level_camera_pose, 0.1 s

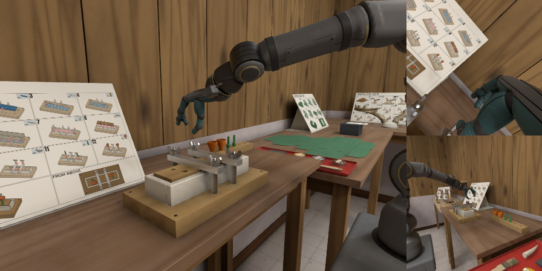R -39 85 594, -24 95 22, -70 -33 64, 39, tips 14 14 103, 15 75 108, 4 57 99. Base. Camera 238, 0 18 98, 100 1 0
R490521399476595522430467564039t500500500i500500500m500500500 B500500500

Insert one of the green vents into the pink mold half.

R490521399476595522430467564081t499475500i502514496m501527507
